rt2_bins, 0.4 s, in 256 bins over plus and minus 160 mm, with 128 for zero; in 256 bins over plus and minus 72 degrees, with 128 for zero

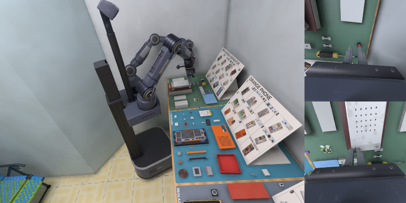R 481 -96 106, 1 3 -100, 42 91 3, 8. L 620 104 122, 0 0 -100, 42 91 0, 14. Base. Camera -142 -1081 766, 21 79 -57, 91 -37 -19

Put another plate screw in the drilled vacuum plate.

0 128 128 122 128 128 128 255 128 128 128 128 128 128 223 128 128 128
